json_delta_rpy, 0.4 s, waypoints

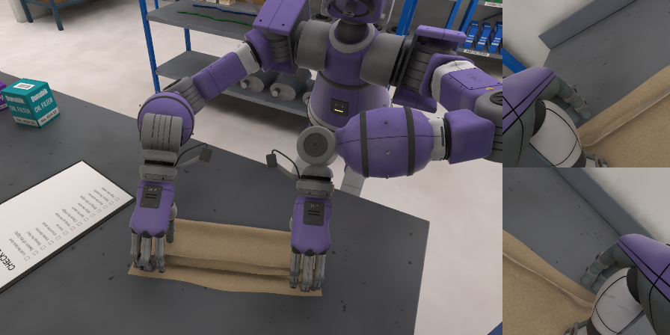R 669 -153 28, 10 4 -99, 93 36 10, 54, tips 15 12 126, 22 82 127, 4 81 126, -13 84 123. L 579 84 29, 10 3 -99, -93 -36 -11, 54, tips 15 -14 126, 21 -81 127, 4 -84 126, -13 -84 123. Camera 933 158 564, -68 -34 -65, -46 89 2

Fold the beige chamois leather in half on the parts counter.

{"right": {"position": {"x": 3.5, "y": 1.6, "z": 6.0}, "rotation": {"roll": 2.2, "pitch": -5.4, "yaw": -0.2}, "grip": 0.71, "thumb": {"thumb_x": 0.1, "thumb_y": -7.4, "thumb_z": -1.3}, "index": {"index_x": -1.0, "index_y": 5.7, "index_z": -1.7}, "middle": {"middle_x": 0.5, "middle_y": 7.0, "middle_z": -1.2}, "ring": {"ring_x": 1.0, "ring_y": 5.0, "ring_z": -2.0}}, "left": {"position": {"x": 3.6, "y": 1.6, "z": 6.0}, "rotation": {"roll": 2.3, "pitch": -5.6, "yaw": -0.1}, "grip": 0.71, "thumb": {"thumb_x": -0.2, "thumb_y": 8.9, "thumb_z": -1.0}, "index": {"index_x": -0.6, "index_y": -6.7, "index_z": -2.0}, "middle": {"middle_x": 0.8, "middle_y": -4.6, "middle_z": -1.1}, "ring": {"ring_x": 1.0, "ring_y": -5.0, "ring_z": -2.0}}}
